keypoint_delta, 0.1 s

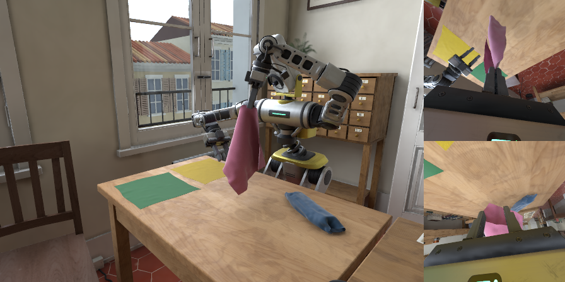R 51 342 1081, 32 68 -65, 88 4 48, 40. L 139 105 958, -26 96 7, -27 0 -96, 2. Base. Camera 1210, 0 24 97, 100 1 0

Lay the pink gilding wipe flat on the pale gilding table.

R506500503492492494495493488 L501501504500500488496500498 B500500500
